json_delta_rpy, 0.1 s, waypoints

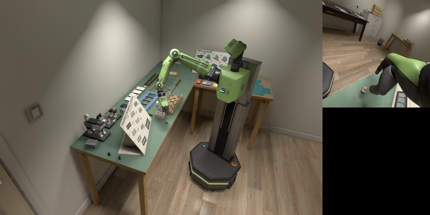R 444 -317 120, -6 11 -99, 54 84 6, 24, tips 15 20 124, 15 74 125, 6 43 74, -10 40 66. Base. Camera 1430 551 1072, -60 -56 -57, -70 72 2

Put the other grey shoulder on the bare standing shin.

{"arm": {"position": {"x": 1.0, "y": 0.4, "z": -23.6}, "rotation": {"roll": 0.6, "pitch": -0.2, "yaw": 0.2}, "thumb": {"thumb_x": 0.1, "thumb_y": -0.7, "thumb_z": 0.0}, "index": {"index_x": -0.9, "index_y": 0.5, "index_z": 0.0}, "middle": {"middle_x": -0.1, "middle_y": 0.3, "middle_z": -0.9}, "ring": {"ring_x": 0.0, "ring_y": 0.1, "ring_z": -0.6}}, "base": {"forward": 0.4, "left": 0.0, "turn_left": 0.1}}
